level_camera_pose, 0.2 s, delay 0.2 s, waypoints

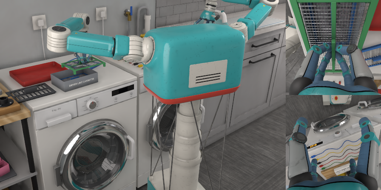R 351 462 1799, -19 98 -7, -91 -15 40, 126, tips 0 -72 124, 72 0 123, 0 72 123, -72 0 123. L -302 565 1590, -1 100 0, -100 -1 5, 8, tips 0 12 122, 10 0 123, 0 -10 123, -12 0 123. Base. Camera 674, 1 43 90, 100 -1 0
R588615700481598493409485540126t500500500i500500500m500500500r500500500 L425641648499600500400499505008t500500500i500500500m500500500r500500500 B500500500

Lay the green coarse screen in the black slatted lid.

R588616700481598492409486540126t500500501r500500501 L414637639499600500400499505000t500481488i473500480m500528480r526500481 B500500499
